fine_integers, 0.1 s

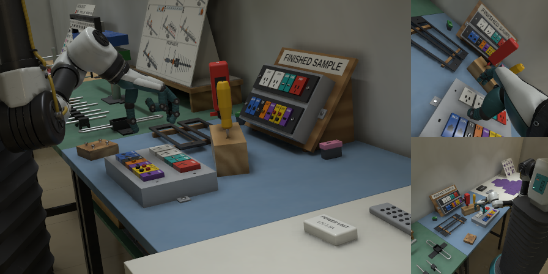R 292 -355 114, 4 -7 -100, 49 -87 9, 70, tips 15 4 124, 24 89 125, 7 89 125, -10 40 66, -21 39 60. Base. Camera -1176 -692 455, 96 15 -25, 12 -99 -10
29249,-35475,11373,29595,7717,326,6974,1533,404,12424,2401,8862,12532,652,8894,12495,-985,3999,6582,-2102,3883,5968,0,0,0

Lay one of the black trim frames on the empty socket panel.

36939,-35434,11535,29830,7784,106,7001,1474,434,12412,2399,8883,12531,649,8914,12497,-989,4003,6588,-2157,3869,5964,2,-5,-1
